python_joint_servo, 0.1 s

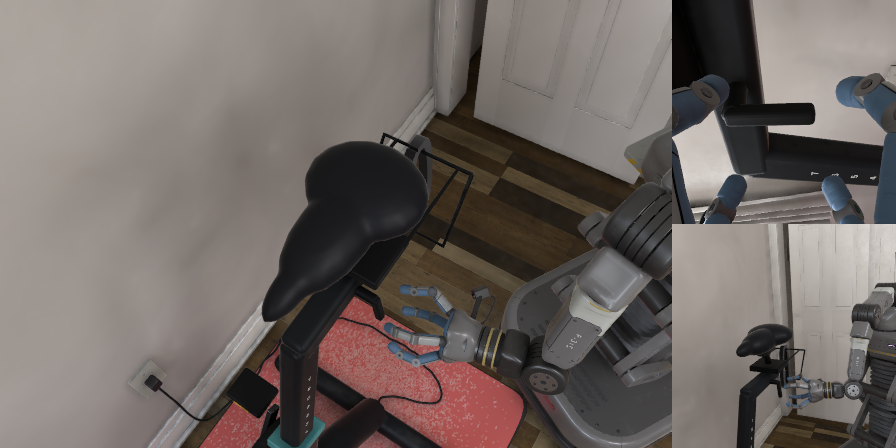R joints -14 94 67 -115 77 30, 555 -76 816, 66 -75 -7, 52 53 -67, 82, tips 0 -50 123, 48 0 124, 0 45 122, -45 0 123. Torso joints 259. Camera 732 273 1750, -15 -51 -85, -89 44 -10
arm.servo_j([-0.241, 1.636, 1.164, -2.011, 1.344, 0.530])
arm.gripper.move(0.082)
arm.move_thumb(0.000, -0.050, 0.123)
arm.move_index(0.048, 0.000, 0.124)
arm.move_middle(0.000, 0.045, 0.122)
arm.move_ring(-0.045, 0.000, 0.123)
torso.move(0.259)

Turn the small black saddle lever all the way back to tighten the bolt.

arm.servo_j([-0.319, 1.563, 1.330, -1.949, 1.403, 0.608])
arm.gripper.move(0.126)
arm.move_thumb(0.000, -0.074, 0.123)
arm.move_index(0.072, 0.000, 0.124)
arm.move_middle(0.000, 0.069, 0.123)
arm.move_ring(-0.069, 0.000, 0.124)
